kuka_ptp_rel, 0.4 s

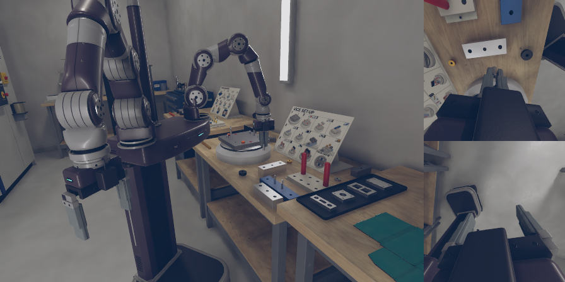R joints 54 17 19 107 0 37 -54, 270 -479 254, 0 0 -100, 0 -100 0, 94. L joints 35 17 41 104 2 18 -91, 323 368 150, 1 0 -100, -82 -58 -1, 11. Torso joints 729. Base. Camera 685 -720 537, -50 81 -30, 86 50 -6

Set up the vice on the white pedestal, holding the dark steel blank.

L: PTP_REL {A1 16.34, A2 -6.71, A3 1.07, A4 7.58, A5 -1.10, A6 -1.73, A7 -1.94}
L: GRIP(0.0)
